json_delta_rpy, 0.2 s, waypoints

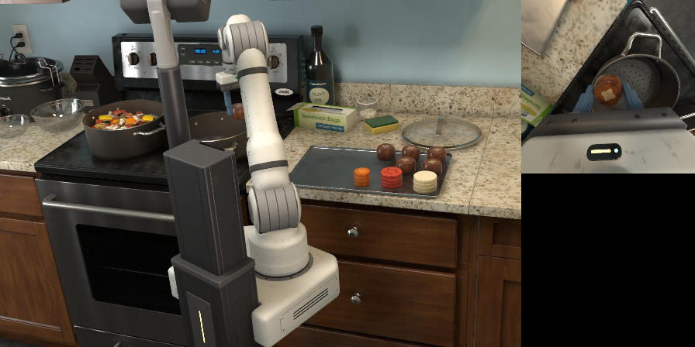R 391 452 168, -1 -1 -100, -92 38 1, 51. Base. Camera -996 -1084 923, 62 66 -43, 69 -71 -10

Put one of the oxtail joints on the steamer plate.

{"arm": {"position": {"x": -19.4, "y": 52.2, "z": -2.8}, "rotation": {"roll": 0.2, "pitch": 0.0, "yaw": 0.3}, "grip": 0.44}, "base": {"forward": 0.3, "left": 0.0, "turn_left": 0.0}}
